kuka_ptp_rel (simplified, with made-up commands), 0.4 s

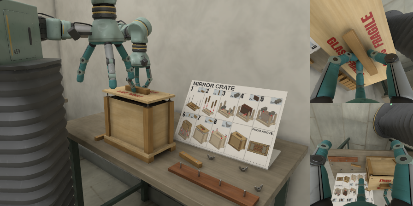R joints 102 46 -90 112 -118 117 97, 455 -221 1159, 0 0 -100, -34 94 0, 142, tips 0 -82 146, 71 41 147, -71 41 147. L joints 87 31 -87 98 -126 112 -100, 498 128 1061, -5 -2 -100, -65 -75 5, 20, tips 0 24 148, 9 -11 143, -10 -12 143. Torso joints 482. Base. Camera 603 -849 1261, -4 96 -26, 100 4 -1

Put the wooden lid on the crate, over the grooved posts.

R: PTP_REL {A1 0.40, A2 -0.05, A3 0.03, A4 -0.16, A5 0.19, A6 0.31, A7 -0.24}
L: PTP_REL {A1 -0.82, A2 0.04, A3 0.13, A4 0.04, A5 -0.60, A6 -0.27, A7 0.10}
L: GRIP(4.6)
L: SET_thumb({thumb_x 0.0, thumb_y -2.9, thumb_z -1.0})
L: SET_index({index_x -1.4, index_y 1.0, index_z -0.3})
L: SET_middle({middle_x 1.4, middle_y 1.1, middle_z -0.2})
SET_torso({t1 -3.2})
